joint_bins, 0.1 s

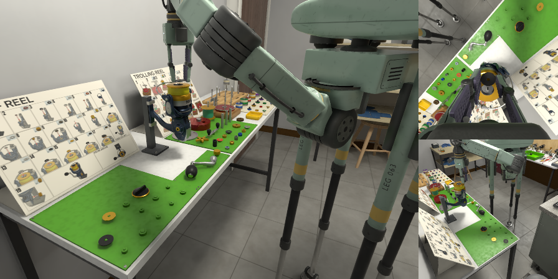R joints -2 121 65 93 56 109 -2, 479 -353 303, 1 0 -100, 98 -20 1, 30. Torso joints 600. Base. Camera 791 367 431, -46 -79 -41, -87 50 1

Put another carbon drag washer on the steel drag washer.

128 128 128 128 128 128 128 53 128 128 128 128
